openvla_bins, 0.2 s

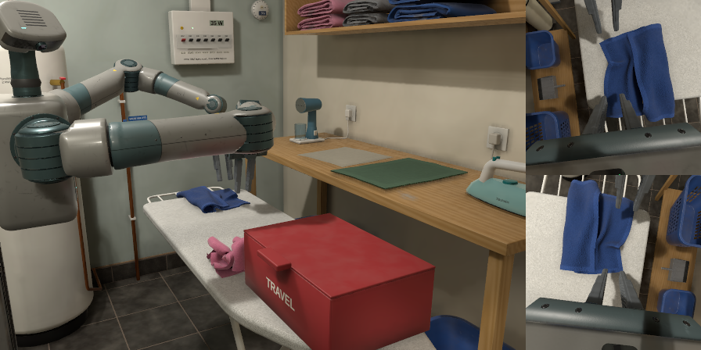R -65 42 1520, -9 89 44, 89 -13 44, 27. L -135 8 1674, 13 99 2, -89 13 -45, 30. Base. Camera 1369, -2 -97 -25

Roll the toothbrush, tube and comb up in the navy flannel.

126 137 138 128 128 128 55 130 138 130 128 128 128 59 128 128 128
